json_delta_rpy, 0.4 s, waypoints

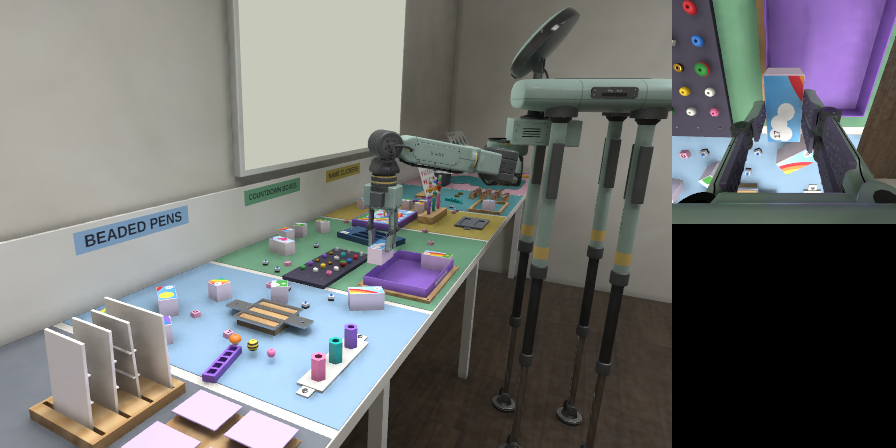R 568 565 115, 0 -1 -100, -97 25 0, 38. Base. Camera 414 1675 460, 23 -94 -26, -97 -24 1

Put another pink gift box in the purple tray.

{"arm": {"position": {"x": 1.3, "y": 0.2, "z": -7.6}, "rotation": {"roll": 0.3, "pitch": 0.2, "yaw": -0.2}, "grip": 0.30}, "base": {"forward": -0.1, "left": 0.2, "turn_left": 0.0}}
